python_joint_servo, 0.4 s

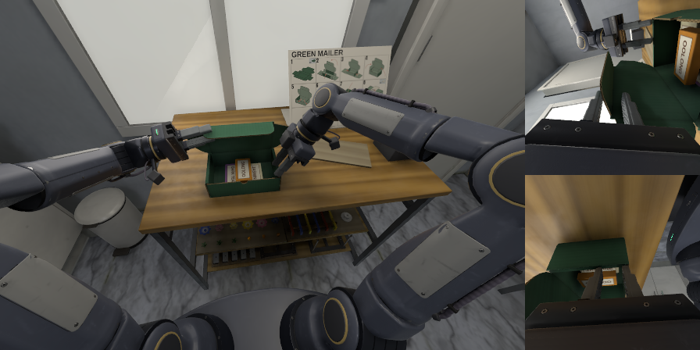R joints 11 15 25 93 4 71 -76, 437 -110 81, 1 50 -86, -100 2 0, 32. L joints 0 20 -7 101 82 79 -52, 487 73 181, 21 -97 9, 33 -1 -94, 30. Torso joints 273. Base. Camera 49 -11 485, 67 -9 -74, -14 -99 0
right.servo_j([0.185, 0.256, 0.442, 1.615, 0.066, 1.238, -1.333])
right.gripper.move(0.032)
left.servo_j([-0.002, 0.343, -0.120, 1.760, 1.434, 1.376, -0.901])
left.gripper.move(0.030)
torso.move(0.273)
base.move(0.000, 0.000, 0.000)

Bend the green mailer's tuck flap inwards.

right.servo_j([0.183, 0.262, 0.439, 1.626, 0.057, 1.227, -1.330])
left.servo_j([-0.013, 0.321, -0.135, 1.715, 1.343, 1.364, -0.881])
